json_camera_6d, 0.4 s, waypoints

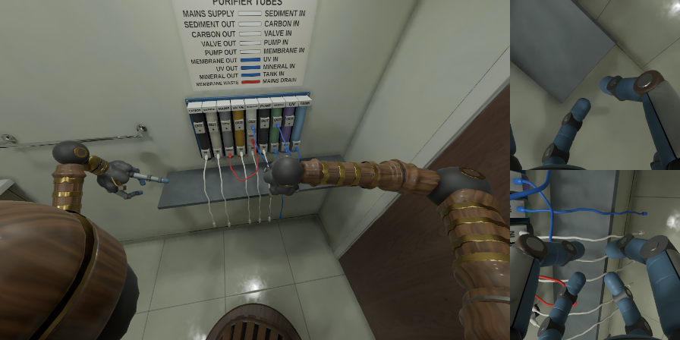R 107 48 726, 8 15 98, -54 84 -9, 44, tips 0 -31 179, 32 0 179, 0 32 179, -32 0 179. L -532 81 790, 21 48 85, 7 86 -50, 24, tips 0 22 179, 146 0 158, 0 -22 179, -146 0 157. Base. Head 15 44. Camera 1587, 0 -72 -70
{"right": {"position": [0.107, 0.048, 0.726], "rotation": [0.836, 0.527, -0.151, -0.542, 0.836, -0.087], "gripper": 0.044, "thumb": [0.000, -0.031, 0.179], "index": [0.032, 0.000, 0.179], "middle": [0.000, 0.032, 0.179], "ring": [-0.032, 0.000, 0.179]}, "left": {"position": [-0.532, 0.081, 0.790], "rotation": [0.975, -0.165, -0.148, 0.070, 0.863, -0.500], "gripper": 0.024, "thumb": [0.000, 0.022, 0.179], "index": [0.146, 0.000, 0.158], "middle": [0.000, -0.022, 0.179], "ring": [-0.146, 0.000, 0.157]}, "base": [0.000, 0.000, 0.000], "head": [0.263, 0.766]}

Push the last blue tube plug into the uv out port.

{"right": {"position": [0.141, 0.143, 0.799], "rotation": [0.458, 0.846, -0.273, -0.889, 0.431, -0.156], "gripper": 0.044, "thumb": [0.000, -0.031, 0.179], "index": [0.032, 0.000, 0.179], "middle": [0.000, 0.032, 0.179], "ring": [-0.032, 0.000, 0.179]}, "left": {"position": [-0.532, 0.081, 0.790], "rotation": [0.975, -0.164, -0.148, 0.070, 0.864, -0.499], "gripper": 0.024, "thumb": [0.000, 0.022, 0.179], "index": [0.145, 0.000, 0.158], "middle": [0.000, -0.023, 0.179], "ring": [-0.145, 0.000, 0.158]}, "base": [0.000, 0.000, 0.000], "head": [0.261, 0.767]}
